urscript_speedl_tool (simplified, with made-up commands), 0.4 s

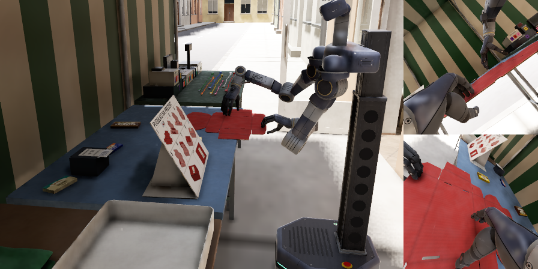R 179 553 2104, 2 100 0, -55 1 -83, 96, tips 15 -12 123, 21 105 124, 4 106 125, -13 107 122, -28 105 102. L 342 598 1911, -73 64 22, 61 77 -19, 32, tips 15 -23 125, 21 -70 125, 4 -70 125, -12 -71 122, -28 -72 109. Base. Camera 1398, 0 31 95, 100 1 0

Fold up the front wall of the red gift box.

right: speedl(in_tool([0.041, 0.051, 0.036, -0.03, -0.03, -0.58]), a=5)
right: rq_move(0)
right: set_thumb([0.000, 0.000, 0.000])
right: set_index([0.000, 0.000, 0.000])
right: set_middle([0.000, 0.000, 0.000])
right: set_ring([0.000, 0.000, 0.000])
right: set_little([0.000, 0.000, 0.000])
left: speedl(in_tool([-0.005, -0.025, 0.028, 0.00, 0.00, 0.00]), a=5)
left: rq_move(172)
left: set_thumb([0.000, 0.000, 0.000])
left: set_index([0.000, 0.000, 0.000])
left: set_middle([0.000, 0.000, 0.000])
left: set_ring([0.000, 0.000, 0.000])
left: set_little([0.000, 0.000, 0.000])
set_base([0.000, 0.000, 0.000])
